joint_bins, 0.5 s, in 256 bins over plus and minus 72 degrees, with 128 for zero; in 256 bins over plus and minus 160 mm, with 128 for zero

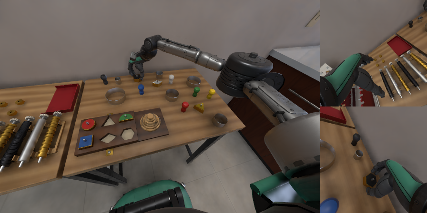R joints 96 22 -87 59 87 -50 -3, 703 -53 30, 0 1 -100, 78 62 1, 50, tips 15 15 124, 24 79 125, 6 80 125, -10 40 66, -21 39 60. L joints 115 105 -74 113 93 -81 9, 417 473 228, 0 0 -100, -100 0 0, 96, tips 15 12 123, 21 -106 124, 4 -106 125, -13 -107 122, -28 -104 102. Torso joints 179. Base. Camera 171 -23 397, 60 -21 -77, -26 -96 6

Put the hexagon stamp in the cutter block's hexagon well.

127 128 128 127 128 129 128 66 129 135 127 127 124 127 128 124 127 128 128 126 128 128 126 128 128 128 128 128 128 128 255 128 128 128 128 128 128 128 128 128 128 128 128 128 128 128 128 128 128 128
